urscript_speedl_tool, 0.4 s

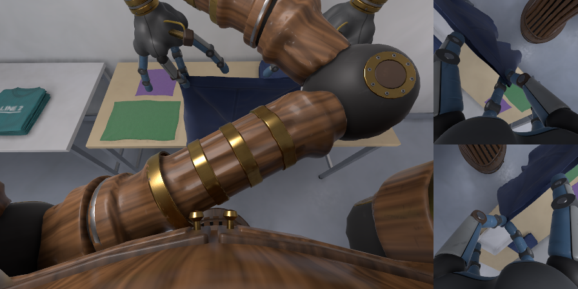R 261 358 406, -17 99 -1, -3 0 100, 0, tips 0 -11 173, 122 0 175, 1 9 172, -116 0 177. L -92 350 397, 26 97 1, 3 0 -100, 0, tips 0 11 183, 116 0 177, 0 -8 183, -116 0 177. Base. Camera 1705, 0 88 47, 100 0 0

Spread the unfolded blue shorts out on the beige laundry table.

speedl(in_tool([0.000, 0.000, 0.000, 0.00, 0.00, 0.00]), a=5) # right
rq_move(255) # right
set_thumb([0.000, 0.000, 0.000]) # right
set_index([0.000, 0.000, 0.000]) # right
set_middle([0.000, 0.000, 0.000]) # right
set_ring([0.000, 0.000, 0.000]) # right
speedl(in_tool([0.000, 0.000, 0.000, 0.00, 0.00, 0.00]), a=5) # left
rq_move(255) # left
set_thumb([0.000, 0.000, 0.000]) # left
set_index([0.000, 0.000, 0.000]) # left
set_middle([0.000, 0.000, 0.000]) # left
set_ring([0.000, 0.000, 0.000]) # left
set_base([0.000, 0.000, 0.000])
